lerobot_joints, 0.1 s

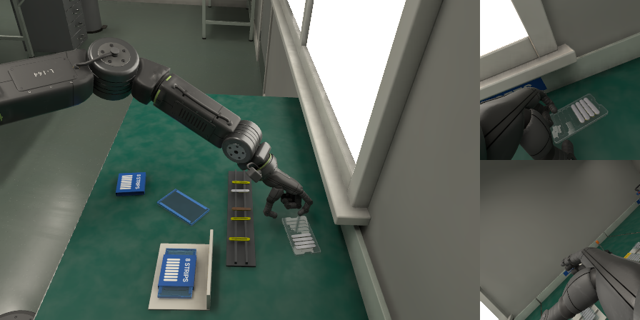R joints 46 43 -32 121 82 -37 74, 486 -30 322, -16 98 -10, 98 16 8, 81, tips 13 -10 103, 18 89 104, 3 90 105, -11 90 102, -24 88 86. L joints 72 101 -101 69 98 -23 40, 347 754 31, 31 -15 -94, -43 -90 0, 30, tips 13 -10 91, 13 -69 92, 5 -36 62, -8 -34 55, -18 -34 49. Torso joints 648. Base. Camera 740 303 630, -63 49 -61, 58 81 5
{"right_j1.pos": 45.7, "right_j2.pos": 42.6, "right_j3.pos": -31.5, "right_j4.pos": 120.6, "right_j5.pos": 82.3, "right_j6.pos": -37.3, "right_j7.pos": 74.1, "right_grip.pos": 100, "right_thumb_x.pos": 12.5, "right_thumb_y.pos": -10.3, "right_thumb_z.pos": 103.3, "right_index_x.pos": 17.8, "right_index_y.pos": 89.0, "right_index_z.pos": 104.3, "right_middle_x.pos": 3.3, "right_middle_y.pos": 89.6, "right_middle_z.pos": 105.3, "right_ring_x.pos": -10.6, "right_ring_y.pos": 89.9, "right_ring_z.pos": 102.2, "right_little_x.pos": -23.6, "right_little_y.pos": 87.9, "right_little_z.pos": 85.8, "left_j1.pos": 72.2, "left_j2.pos": 101.0, "left_j3.pos": -101.4, "left_j4.pos": 68.6, "left_j5.pos": 98.2, "left_j6.pos": -23.2, "left_j7.pos": 40.0, "left_grip.pos": 37, "left_thumb_x.pos": 13.2, "left_thumb_y.pos": -10.0, "left_thumb_z.pos": 90.8, "left_index_x.pos": 13.2, "left_index_y.pos": -68.8, "left_index_z.pos": 91.8, "left_middle_x.pos": 5.2, "left_middle_y.pos": -36.3, "left_middle_z.pos": 62.1, "left_ring_x.pos": -8.3, "left_ring_y.pos": -33.7, "left_ring_z.pos": 55.3, "left_little_x.pos": -18.4, "left_little_y.pos": -33.8, "left_little_z.pos": 48.8, "t1.pos": 648.3, "forward.pos": 0.0, "left.pos": 0.0, "turn_left.pos": 0.0}

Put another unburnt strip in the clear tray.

{"right_j1.pos": 45.4, "right_j2.pos": 42.5, "right_j3.pos": -31.6, "right_j4.pos": 120.5, "right_j5.pos": 82.2, "right_j6.pos": -37.2, "right_j7.pos": 73.9, "right_grip.pos": 100, "right_thumb_x.pos": 12.5, "right_thumb_y.pos": -10.3, "right_thumb_z.pos": 103.3, "right_index_x.pos": 17.8, "right_index_y.pos": 89.0, "right_index_z.pos": 104.3, "right_middle_x.pos": 3.3, "right_middle_y.pos": 89.6, "right_middle_z.pos": 105.3, "right_ring_x.pos": -10.6, "right_ring_y.pos": 89.9, "right_ring_z.pos": 102.2, "right_little_x.pos": -23.6, "right_little_y.pos": 87.8, "right_little_z.pos": 85.8, "left_j1.pos": 77.8, "left_j2.pos": 113.1, "left_j3.pos": -106.3, "left_j4.pos": 78.4, "left_j5.pos": 102.9, "left_j6.pos": -22.8, "left_j7.pos": 28.6, "left_grip.pos": 37, "left_thumb_x.pos": 12.7, "left_thumb_y.pos": -10.5, "left_thumb_z.pos": 90.8, "left_index_x.pos": 13.2, "left_index_y.pos": -68.9, "left_index_z.pos": 91.8, "left_middle_x.pos": 5.2, "left_middle_y.pos": -36.4, "left_middle_z.pos": 61.4, "left_ring_x.pos": -8.4, "left_ring_y.pos": -33.6, "left_ring_z.pos": 55.3, "left_little_x.pos": -18.2, "left_little_y.pos": -33.8, "left_little_z.pos": 48.9, "t1.pos": 650.2, "forward.pos": -0.1, "left.pos": 0.1, "turn_left.pos": 0.0}
